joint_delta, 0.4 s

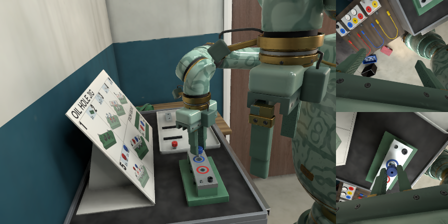R joints 106 8 -89 83 -120 114 -93, 483 14 1055, 1 0 -100, -76 -65 0, 23. L joints 157 49 -126 106 164 -113 37, 417 272 1204, 1 0 -100, -71 -70 0, 110. Torso joints 317. Base. Camera 577 545 1388, -4 -92 -39, -99 8 -9

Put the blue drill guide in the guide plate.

R490502497507496492509490 B500500500
